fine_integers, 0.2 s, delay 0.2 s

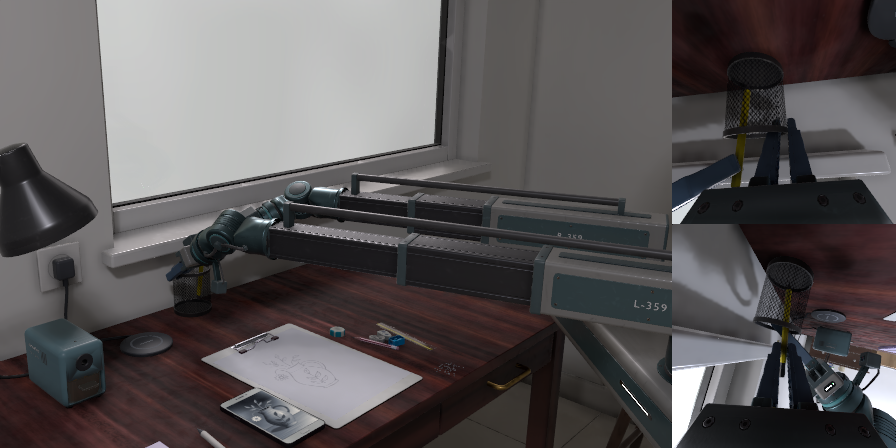R 861 -355 131, 83 39 -40, -48 86 -16, 9. L 927 -339 89, 56 -60 -58, 73 68 0, 9. Camera 626 1094 608, -3 -96 -27, -100 2 1
86118,-35546,13057,-6061,18922,1681,896,92699,-33926,8882,8868,20382,-4574,915

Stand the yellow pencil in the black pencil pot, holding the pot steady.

86441,-35000,11825,-6866,19261,1464,682,92677,-33941,8856,8885,20375,-4574,526
